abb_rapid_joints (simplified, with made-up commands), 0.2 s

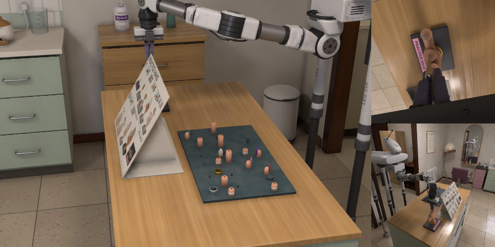R joints 2 104 92 56 -103 -96 42, 809 -328 206, 0 0 -100, -99 17 0, 6. Torso joints 668. Base. Camera 1308 1527 825, -30 -85 -43, -94 33 0
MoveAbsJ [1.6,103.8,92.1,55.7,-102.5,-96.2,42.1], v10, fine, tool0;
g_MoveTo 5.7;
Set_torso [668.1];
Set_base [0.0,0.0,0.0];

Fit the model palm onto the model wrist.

MoveAbsJ [1.5,103.4,92.1,56.1,-102.2,-95.8,41.9], v30, fine, tool0;
g_MoveTo 0.0;
